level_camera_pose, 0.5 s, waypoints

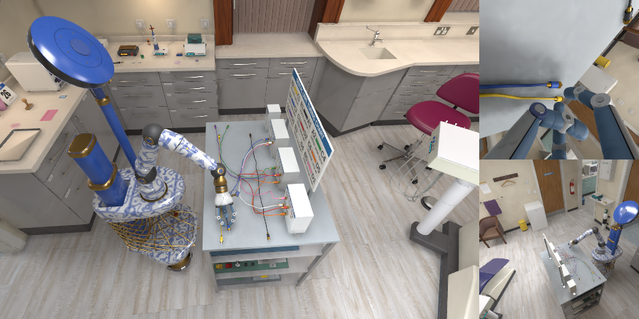R -43 1030 498, 17 71 -69, 18 -71 -68, 26, tips 0 29 103, 15 8 146, -15 8 147. Base. Camera 1968, 1 75 66, 100 -2 0
R489757374517571431518429432026t500500500i500500500m500500500 B500500500

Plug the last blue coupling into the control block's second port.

R491766374516571431517429432026t500500499i500500501
